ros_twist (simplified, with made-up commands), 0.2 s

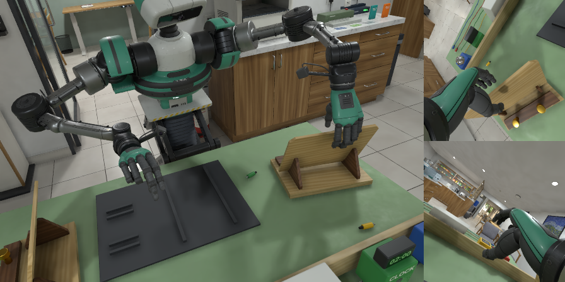R 618 -230 211, 79 6 -61, 61 5 79, 75, tips 15 2 125, 24 92 125, 6 92 126, -10 40 66, -21 39 59. L 612 285 198, -34 18 -92, -88 30 38, 56, tips 15 -15 124, 21 -86 125, 4 -85 125, -13 -84 122, -27 -81 110. Base. Camera 1137 -276 665, -78 29 -55, 40 91 -8

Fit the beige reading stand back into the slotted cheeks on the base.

right_twist: {linear: {x: 0.000, y: 0.000, z: 0.000}, angular: {x: 0.00, y: 0.00, z: 0.00}}
right_gripper: {position: 0.075}
right_thumb: {thumb_x: 0.000, thumb_y: 0.000, thumb_z: 0.000}
right_index: {index_x: 0.000, index_y: 0.000, index_z: 0.000}
right_middle: {middle_x: 0.000, middle_y: 0.000, middle_z: 0.000}
right_ring: {ring_x: 0.000, ring_y: 0.000, ring_z: 0.000}
right_little: {little_x: 0.000, little_y: 0.000, little_z: 0.000}
left_twist: {linear: {x: 0.037, y: -0.010, z: 0.100}, angular: {x: 0.00, y: 0.00, z: 0.00}}
left_gripper: {position: 0.057}
left_thumb: {thumb_x: 0.000, thumb_y: 0.000, thumb_z: 0.000}
left_index: {index_x: 0.000, index_y: 0.013, index_z: 0.000}
left_middle: {middle_x: 0.000, middle_y: 0.017, middle_z: 0.000}
left_ring: {ring_x: 0.000, ring_y: 0.008, ring_z: 0.000}
left_little: {little_x: 0.000, little_y: 0.000, little_z: 0.000}
cmd_vel: {linear: {x: 0.000, y: 0.000}, angular: {z: 0.00}}
